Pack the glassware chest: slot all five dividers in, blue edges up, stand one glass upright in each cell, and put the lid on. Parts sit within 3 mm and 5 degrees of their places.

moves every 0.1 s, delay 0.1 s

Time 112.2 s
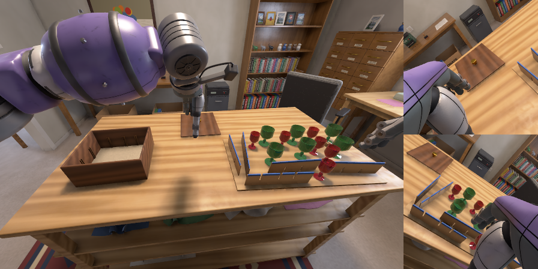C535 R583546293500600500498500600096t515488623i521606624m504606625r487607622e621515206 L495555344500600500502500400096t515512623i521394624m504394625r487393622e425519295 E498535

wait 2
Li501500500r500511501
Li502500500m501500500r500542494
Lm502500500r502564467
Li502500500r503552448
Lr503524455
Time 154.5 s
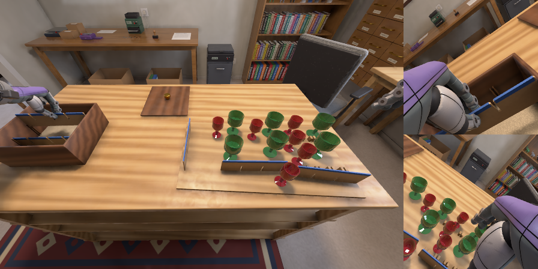C548 R584542293500600500501500600096t515488623i521606624m504606625r487607622e620511205 L368586355497600507507508401000t515461624i524448625m506447625r490462561e377531254 E500548

L500515500
L500517500e501501503
L500517500
L500515500
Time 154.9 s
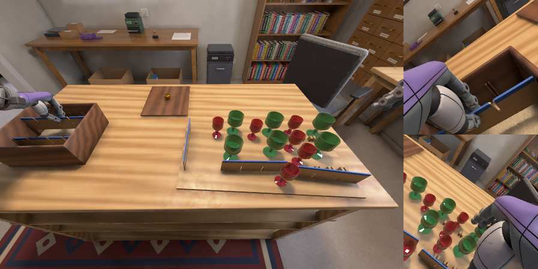C548 R584542293500600500501500600096t515488623i521606624m504606625r487607622e621511205 L368592355497600507507507401000t515461624i524448625m506447625r490462561e378532255 E500548

L500515499
L500513500
L500509500
hold
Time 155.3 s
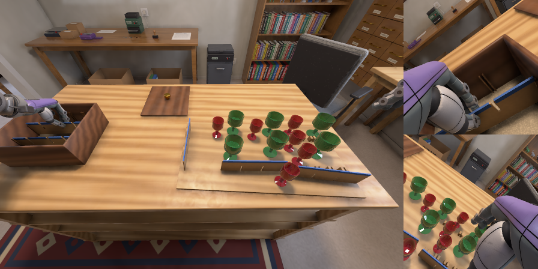C548 R584542293500600500501500600096t515488623i521606624m504606625r487607622e621511205 L368598355497600507507507401000t515461624i524448625m506447625r490462561e378533256 E500548

hold
Lt501494498i499503499m500502499r500501501
Lt500498500i500501500m500501500r500500501
Lt500501500i500499500m500499500r500499500
Lt500501500i500499500m500499500r500499499
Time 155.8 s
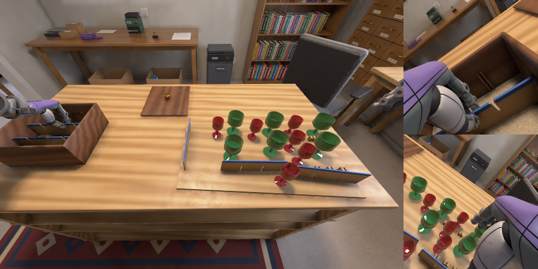C548 R584542293500600500501500600096t515488623i521606624m504606625r487607622e620511205 L368598355497600507507508401001t515463624i524447626m506446625r490462562e378533256 E500548

Lt500502500i500498500m500498500
Lt500502500i500497500m500497500
Lt500504500i500496500m500496500
Lt500502500i500495500m500496500r500499502
Li500496500r500499504
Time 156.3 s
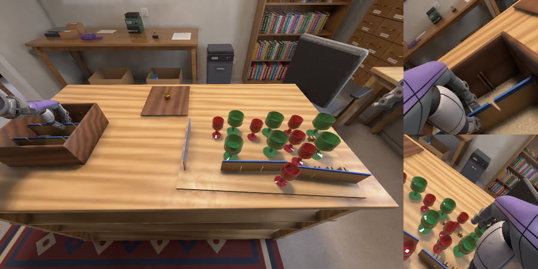C548 R584542293500600500501500600096t515488623i521606624m504606625r487607622e620511205 L368598355497600507507508401008t515465624i524443626m506442625r490462561e378533256 E500548

Lt500501500r500498504
Lm500499500r500499503
hold
hold
L500490500
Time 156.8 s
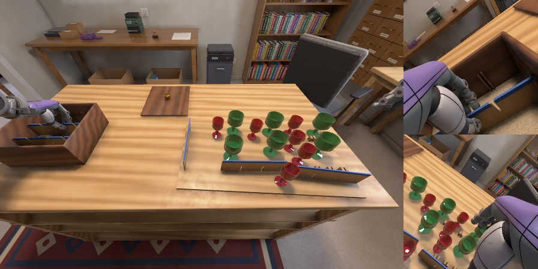C548 R584542293500600500501500600096t515488623i521606624m504606625r487607622e620511205 L368598355497600507507508401011t515467624i524440626m506440625r490460566e378533256 E500548

L500478500
L501463500
L507455498
L526460494
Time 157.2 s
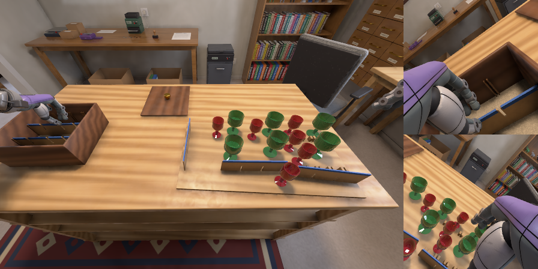C548 R584542293500600500501500600096t515488623i521606624m504606625r487607622e621511205 L368590355497600507507508401012t515467624i524440626m506440625r490460566e378531254 E500548

L548475488500501500500
L562489485e496496489
L567497485e498496494
L570501484499501499500e500497501
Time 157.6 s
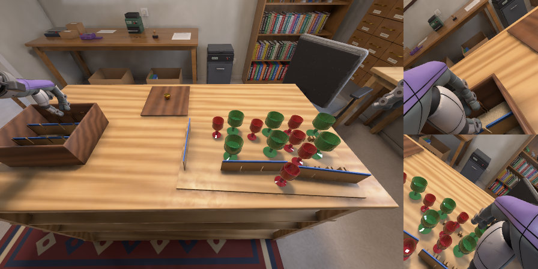C548 R584542293500600500501500600096t515488623i521606624m504606625r487607622e621511205 L385578351497600508506508401012t515467624i524440626m506440625r490460566e376529249 E500548

L571502483499502499500e502498507
L571501483
L571501483
L571501483499501499500
